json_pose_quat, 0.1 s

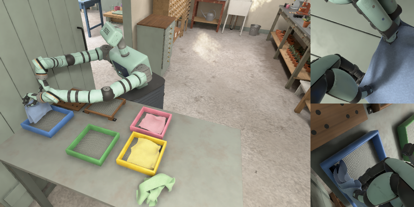R 713 -84 145, 59 -28 -75, -28 80 -53, 0, tips 11 34 103, 17 45 104, 4 47 105. L 800 -39 145, 60 -29 -75, -27 80 -53, 0, tips 13 -33 103, 17 -46 104, 4 -46 104. Base. Camera 852 1052 858, -56 -54 -63, -72 69 4
{"right": {"position": [0.713, -0.084, 0.145], "rotation": [0.272, -0.221, 0.910, -0.222], "gripper": 0.000, "thumb": [0.011, 0.034, 0.103], "index": [0.017, 0.045, 0.104], "middle": [0.004, 0.047, 0.105]}, "left": {"position": [0.800, -0.039, 0.145], "rotation": [0.275, -0.219, 0.909, -0.225], "gripper": 0.000, "thumb": [0.013, -0.033, 0.103], "index": [0.017, -0.046, 0.104], "middle": [0.004, -0.046, 0.104]}, "base": [0.000, 0.000, 0.000]}

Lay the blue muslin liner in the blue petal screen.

{"right": {"position": [0.713, -0.080, 0.137], "rotation": [0.271, -0.220, 0.913, -0.213], "thumb": [0.014, 0.043, 0.100], "index": [0.017, 0.039, 0.101], "middle": [0.004, 0.043, 0.103]}, "left": {"position": [0.800, -0.036, 0.137], "rotation": [0.274, -0.221, 0.911, -0.214], "thumb": [0.014, -0.042, 0.100], "index": [0.017, -0.039, 0.102], "middle": [0.004, -0.044, 0.103]}}
